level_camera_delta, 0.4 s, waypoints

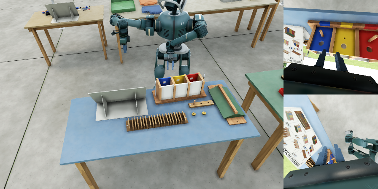R -174 812 1352, -1 100 -1, 8 1 100, 24. L 188 1009 1348, -6 64 -76, 100 -1 -8, 30. Base. Camera 1203, -4 69 72, 100 5 0

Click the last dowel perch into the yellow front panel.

R500500500500500500500 L500500500 B492556453
